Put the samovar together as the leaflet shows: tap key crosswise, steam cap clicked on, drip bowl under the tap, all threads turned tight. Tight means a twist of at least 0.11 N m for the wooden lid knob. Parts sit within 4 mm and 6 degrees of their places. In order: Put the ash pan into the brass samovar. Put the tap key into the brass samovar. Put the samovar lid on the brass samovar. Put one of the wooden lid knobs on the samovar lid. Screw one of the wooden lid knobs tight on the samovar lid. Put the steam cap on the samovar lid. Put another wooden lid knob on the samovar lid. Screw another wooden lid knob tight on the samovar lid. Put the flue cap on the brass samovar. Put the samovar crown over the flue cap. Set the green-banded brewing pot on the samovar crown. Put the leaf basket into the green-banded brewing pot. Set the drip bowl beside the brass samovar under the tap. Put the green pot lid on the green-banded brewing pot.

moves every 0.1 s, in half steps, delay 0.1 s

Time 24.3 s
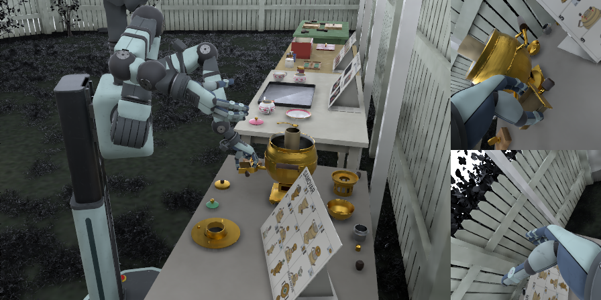C526 R510571470592507537532539414080t513490603i518589604m503590605r489590602e450540533 L523691599500600499400500494044t514490605i520433605m505434605r492464547e483585636

L510592478499528498500
L511592476499528498500
L511590476500528500500
L507576481500524500500e507568489
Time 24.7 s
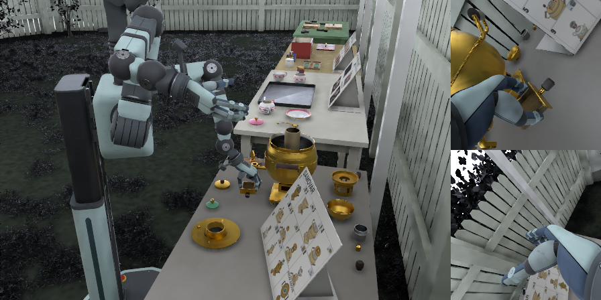C526 R510571470592507537532539414080t513490603i518589604m503590605r489590602e449540533 L527713593501600499402501518044t514490605i520433605m505434605r492464547e488605633

L503556486499518498500
L501528494t501464489m500519495
hold
L498498501
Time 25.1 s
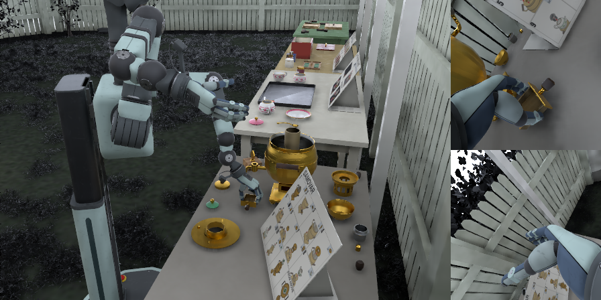C526 R510571470592507537532539414080t513490603i518589604m503590605r489590602e449540533 L528721591501600498403501526044t514490605i520433605m505433605r492464547e488612632

hold
hold
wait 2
L498500504
hold
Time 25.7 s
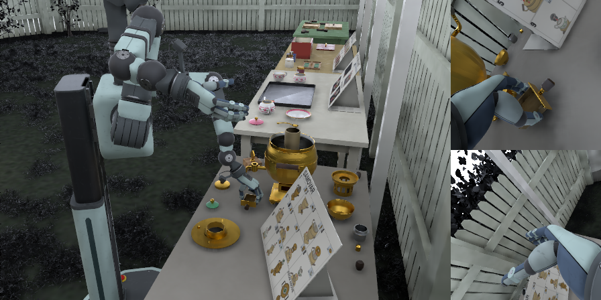C526 R510571470592507537532539414080t513490603i518589604m503590605r489590602e449540533 L528721591501600498403501525044t513490604i520433605m506433606r492464547e488612632

hold
hold
L501504497497498499500
L501512494494498499500
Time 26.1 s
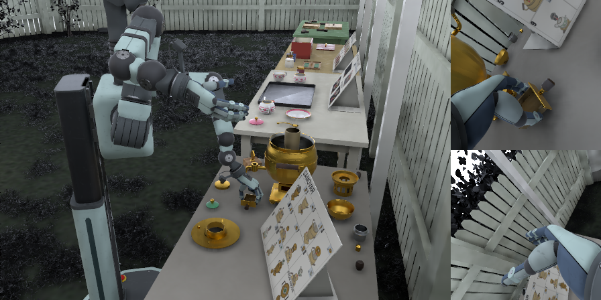C526 R510571470592507537532539414080t513490603i518589604m503590605r489590602e449540533 L528721591501600498403502525044t512490604i520433605m506433606r492464547e488613632

L501514494
L501514497
L499512498
L497512499
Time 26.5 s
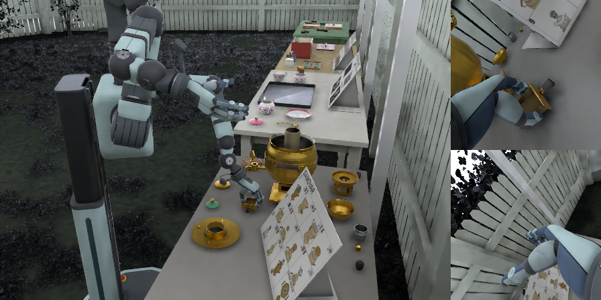C526 R510571470592507537532539414080t513490603i518589604m503590605r489590602e449540533 L528725590501600496403502525044t512490604i520433605m506433606r492464547e488616631

L498510501t504464489m499520494
L498506501
L498502501
hold
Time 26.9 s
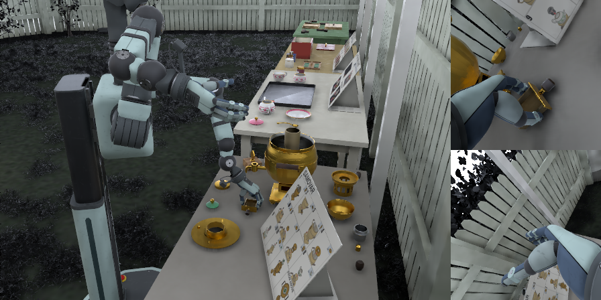C526 R510571470592507537532539414080t513490603i518589604m503590605r489590602e449540533 L528726590502600496403503525044t513490604i520433606m505433606r492464547e488618631

hold
Lt502481497i499510499m500510498
Lt500501500i500501500m500501500
Li500499500m500499500
hold
Lt500499500i500499500m500499500
Lt500500499i500499500m500499500
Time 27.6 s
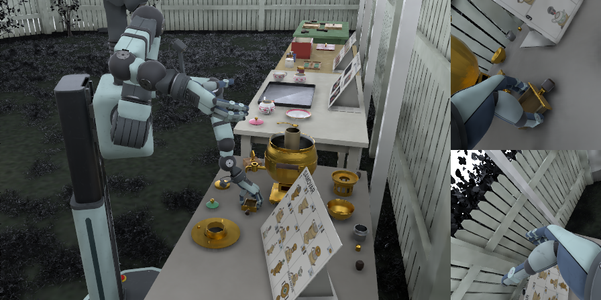C526 R510571470592507537532539414080t513490603i518589604m503590605r489590602e449540533 L528727590502600496403502525048t513492604i520431606m505431606r492464547e488618631

Lt500504500i500495500m500495500
Lt500507500i500492500m500492500r500501504
Lt500508500i500490499m500491499
Lr500500505
Lt500502500i500497500r500501505
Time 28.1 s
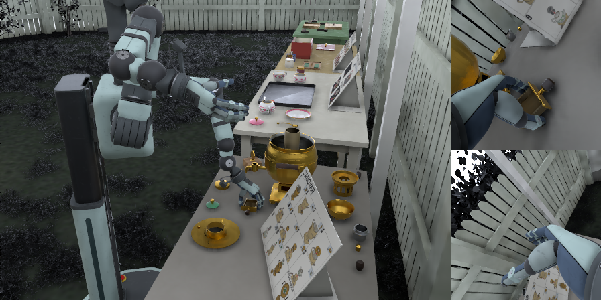C526 R510571470592507537532539414080t513490603i518589604m503590605r489590602e449540533 L528727590502600496403502525062t513498604i520424605m505424606r492465550e488618631

Li500500501
Li500501500r500501503
hold
hold
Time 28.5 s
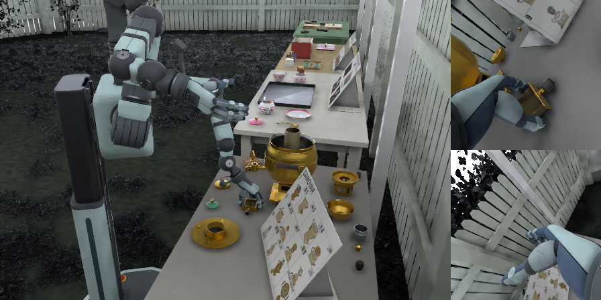C526 R510571470592507537532539414080t513490603i518589604m503590605r489590602e449540533 L528727590502600496403503525066t513500604i520421605m505421605r492466555e488618631

Rm500499500
Ri498500500m500487500r500493501
Ri497500500m500460488r500468497
Ri496500500m501454471r501447475
Ri497500500m502465461r502455458
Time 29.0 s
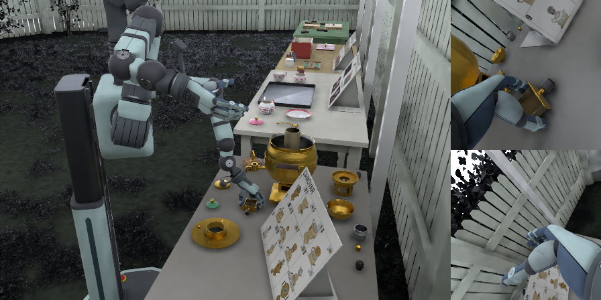C526 R510571470592507537532539414073t513490603i515589604m503561600r490568602e449540533 L528727590502600496403503525066t513500604i520421605m505421605r492466555e488618631

Rm502485469r501478462
Rr501495479
hold
Rr500500495
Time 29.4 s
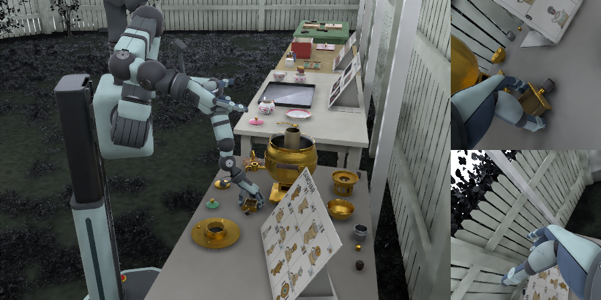C526 R510571470592507537532539414061t513490603i513589604m505537563r491533559e449540533 L528727590502600496403503525066t513500604i520421605m505421605r492466555e488618631

R505508504497498502500t500503501i500497501 L498494501
R520522509490494504500t500507501i500494501 L498484501
R540540515484488505500t500510501i500491501 L497466502
R555554520479484508500t500511500i500490500e533502482 L495448503
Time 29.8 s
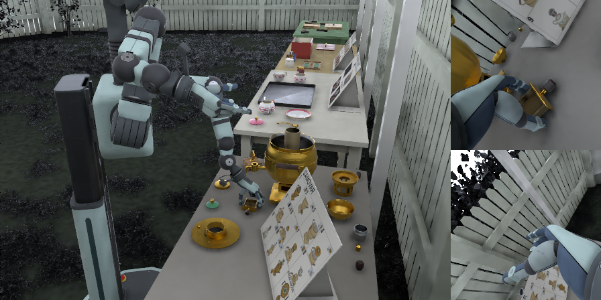C526 R513574471591510540534536413053t513494604i513584605m505537562r491534556e451541533 L528724590502600496403503524066t513500604i520421605m505421605r492466555e488617631

R563564522476482510500t500510500i500490500e541506482 L482442513
R562566525474482511500t500510500i500490500e552514482 L460448527
R564566526474480511500t500511500i500489500e548514482 L443456538
R565564528473480510500t500505500i500494500e550518486 L439460542
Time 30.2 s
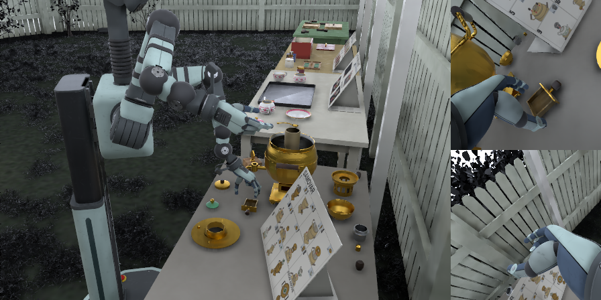C526 R528589476583526549544523413034t513507605i513571605m505537562r491534556e460542529 L523713594502600496403503524066t513500604i520421605m505421605r492466555e487606636

R564566526475482509500t500503500i500495500e561530495 L438460541
R565566525476482510500t500502500e569538504 L438460541
R563566529474482511500t500503500 L445464537
R559568534471480511500t499500500 L456472527
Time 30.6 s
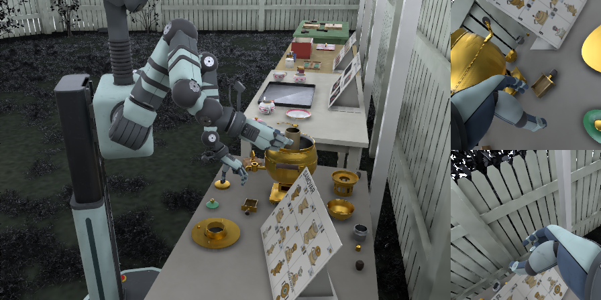C526 R542604482573542554555511417026t513512605i513565605m505537562r491534556e472548526 L510705603502600496403503524066t513500604i520421605m505421605r492466555e483597646

R548568543478482509500t500508499i500490499m500500499r500500499 L469482519498500501500
R534568552483484506500t500501500i499499500m499500500r501500500
R519568561489486505500t501506499i500496499
R504566571492488503500t500498500i500504500e506514525 L497500499
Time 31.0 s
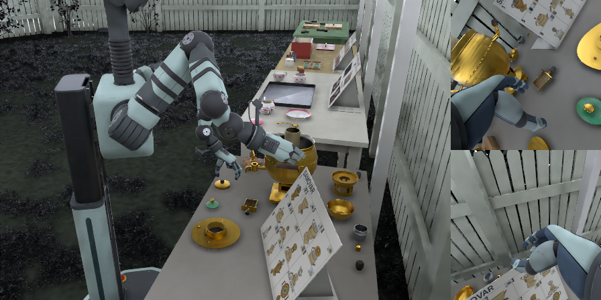C526 R552619492563555555565501424019t513516604i513560605m505537562r492534555e483557531 L505702606501600495403503524066t513500604i520421605m505421605r492466555e479593651

R494564574494490501500e490494511
R488558576496490500500e489492505
R488560576497488502500e494498501
R488562576497488502500e500502500
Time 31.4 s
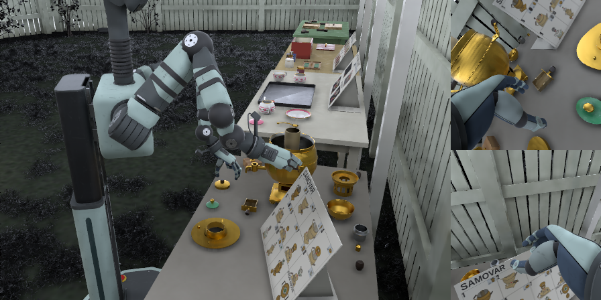C526 R552633509558558558571499430022t513515604i513563605m505537562r492534556e482557534 L505702606501600495403503524066t513500604i520421605m505421605r492466555e479593651

R486564572495490503500e508506497
R482566570494490501500e515510493
R477568566492488503500e523516488
R472572562490486504500e530522484
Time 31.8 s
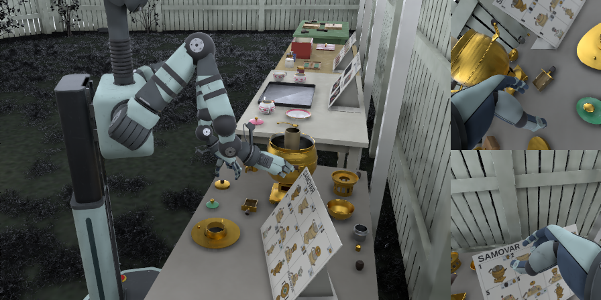C526 R549648525552561560577497436022t513515604i513563605m505537562r492534556e484558533 L505702607501600495403502524066t513500604i520421605m505421605r492466555e479593651

R470572558490486504500e532534499
R466574554489486505500e532542510
R464574553489484505500e532548518
R464574553489484505500e535554511
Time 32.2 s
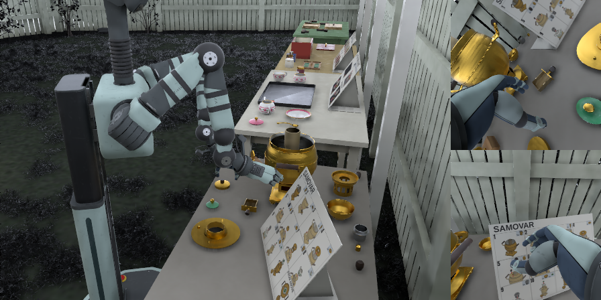C526 R543664538543567560583495445022t513515604i513563605m505537562r492534556e490565533 L505702606501600495403502524066t513500604i520421605m505421605r492466555e479593651

R464574553488486503500e536560506
R464574553488486503500e533566512
R464574553488486503500
R464574553488486503500
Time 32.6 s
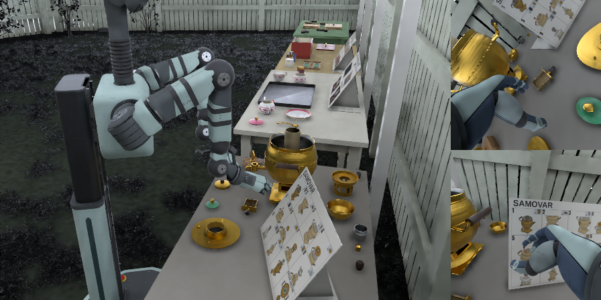C526 R536681550535573558589494455022t513515604i513563605m505537562r492534556e497577535 L505702606501600495403502524066t513500604i520421605m505421605r492466555e479593651

R466576554489486505500
R464576555489486505500e520580509
R463574554489486502500e514578508
R464574553489486502500e506578513
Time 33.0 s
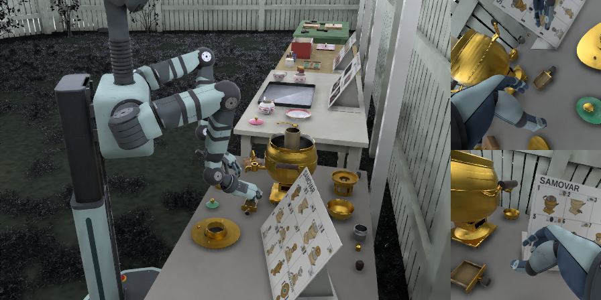C526 R528698562527579555593493465022t513515604i513563605m505537562r492534556e502594539 L505702607501600495403503524066t513500604i520421605m505421605r492466555e479593651

R467566549490486504500e501564513
R472552539492488503500e500550507
R480532524494492501500e500532504
R489514509
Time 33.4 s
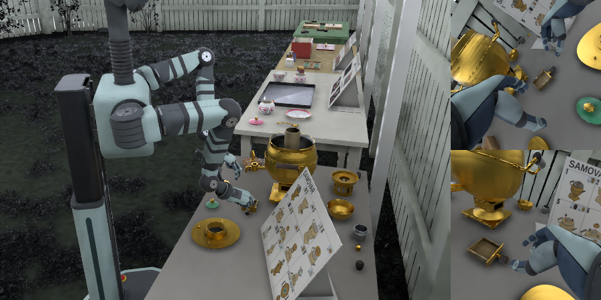C526 R522711572520583551596493474022t513515604i513563605m505537562r492534556e503609541 L505702607501600495403503524066t513500604i520421605m505421605r492466555e479593651

R498502501
hold
hold
hold
hold
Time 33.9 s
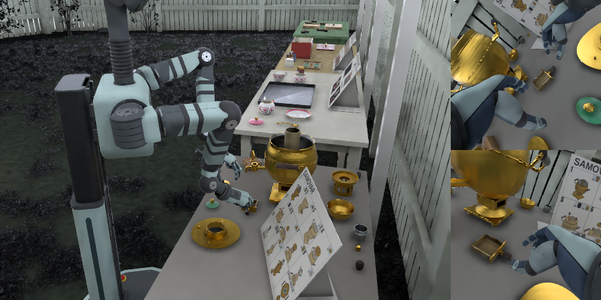C526 R522712572519584551597493475022t513515604i513563605m505537562r492534556e503611541 L505702607501600495403502524066t513500604i520421605m505421605r492466555e479593651

R496496498 L499498498
hold
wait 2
R501508506
R506520513e499520498
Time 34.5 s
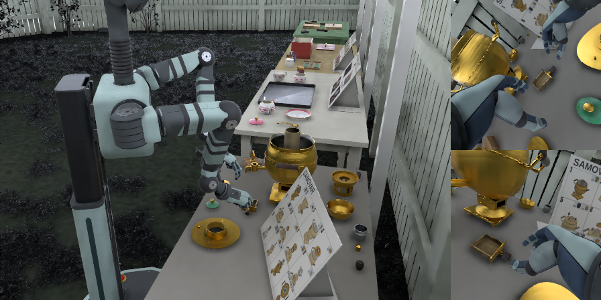C526 R522712572519584551597493475022t513515604i513563605m505537562r492534556e503611541 L505702607501600495403502524066t513500604i520421605m505421605r492466555e479593651

R507530519502500499500e502530496
R511536521
R510536520
R506532517e494534501
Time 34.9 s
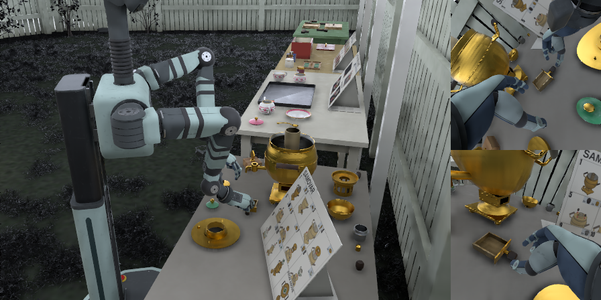C526 R524718576520583551596492475022t513515604i513563605m505537562r492534556e503617541 L505702607501600495403502524066t513500604i520421605m505421605r492466555e479593651

R503524512e499528494
R501518506e499522494
R499514503
R501510502
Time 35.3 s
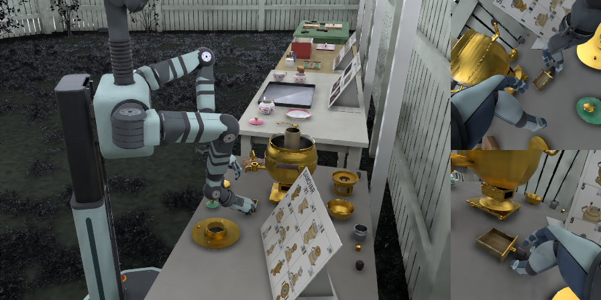C526 R525724579520584551596492475022t513515604i513563605m505537562r492534556e502623541 L505702607501600495403502524066t513500604i520421605m505421605r492466555e479593651

hold
hold
hold
Rt500504500i499498500m501500500
Rt500505500i499496500
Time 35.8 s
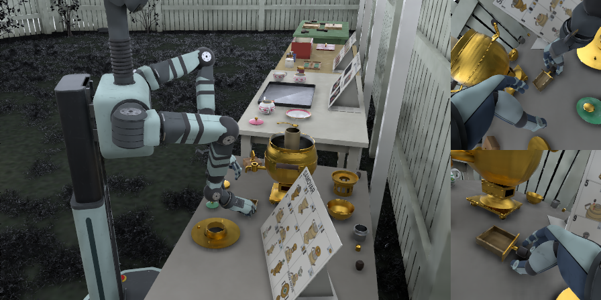C526 R526726579520584551596492475022t513515604i513563605m505537562r492534556e502624541 L505702607501600495403502524066t513500604i520421605m505421605r492466555e479593651

hold
Rt500504500i500496500
Rt500503500i500496500
Rt500503500i500496500
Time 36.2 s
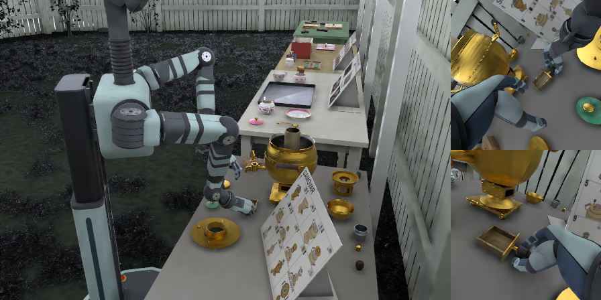C526 R526725579520584551596492475014t513521604i512558605m506537562r492534556e502624541 L505702607501600495403502524066t513500604i520421605m505421605r492466555e479593651

Rt500503500i500496500
Rt500503500i500496500
Rt500504500i501496500
Ri501496500
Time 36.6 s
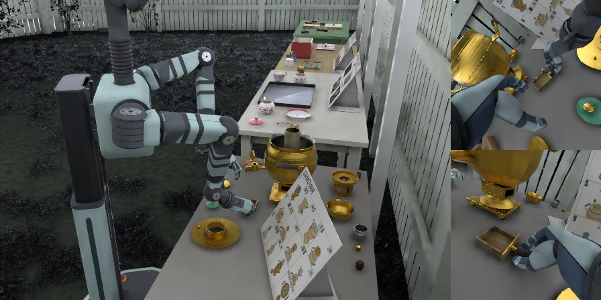C526 R526725579520583551596492475008t513524604i513554605m506537562r492534556e502624541 L505702607501600495403502524066t513500604i520421605m505421605r492466555e479593651

Rt500503500i501496500
Rt500504499i500495499
Rt501516495i502484494m500500498r499500498
Rt503527488i505474487m500500497
Rt504529486i506472485r500500497
Rt503530486i506472485m500500497
Rt503529486r500500498
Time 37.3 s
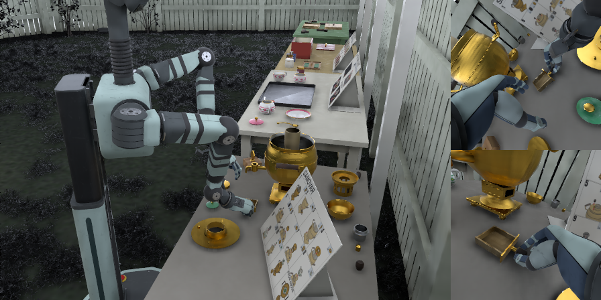C526 R526725579520583551596492475004t513527604i513551605m506537560r492534553e502624541 L505702607501600495403502524066t513500604i520421605m505421605r492466555e479593651

Rm500500497r500500498
Rr500500498
R499496498
R499488498m500500498r500500498
R499478498
R497470499
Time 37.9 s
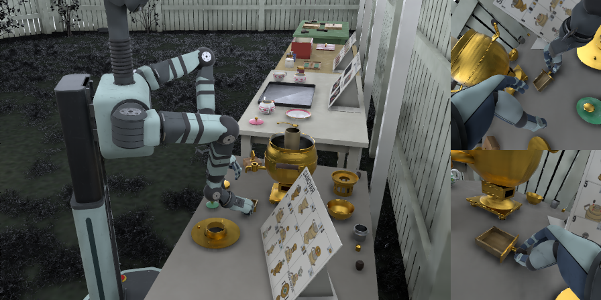C526 R526724579520583551596492475003t513528604i513551605m506537556r492534550e502623541 L505702607501600495403502524066t513500604i520421605m505421605r492466555e479593651

R497470499m500500498r500501498
R499476498
R500482500
hold
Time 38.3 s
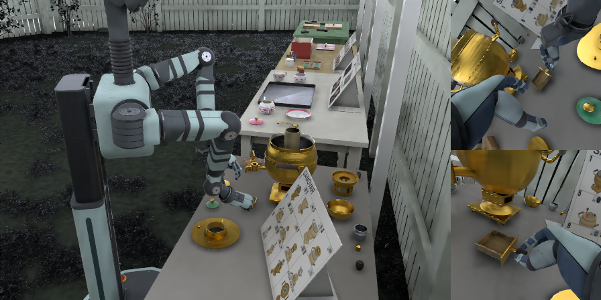C526 R526718579520583551596492475003t512528604i513551605m506537553r492535548e503618539 L505702607501600495403502524066t513500604i520421605m505421605r492466555e479593651

Rm500501499r500501499
hold
hold
R511492498
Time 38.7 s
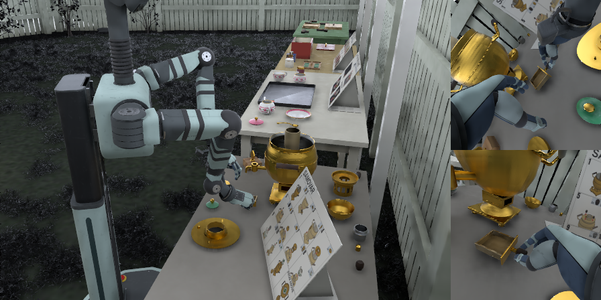C526 R526718579520584551596492475004t512528604i513551605m506538553r492535547e503618539 L505702607501600495403502524066t513500604i520421605m505421605r492466555e479593651

R523482500502500499500
R539474502
R548470501503500501500
R555472501504500500500
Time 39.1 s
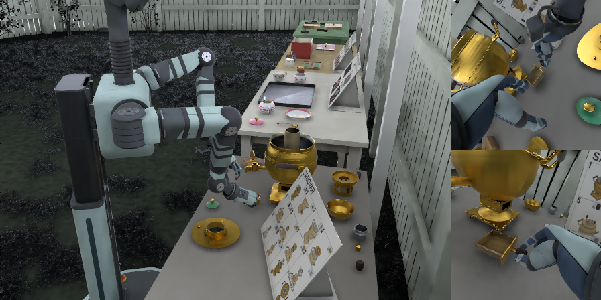C526 R531715580520583552596492475004t512528604i513551605m506538552r492536547e504614539 L505702607501600495403502524066t513500604i520421605m505421605r492466555e479593651

R556478498504500500500
R553484495
R552488493503498501500
R554492492
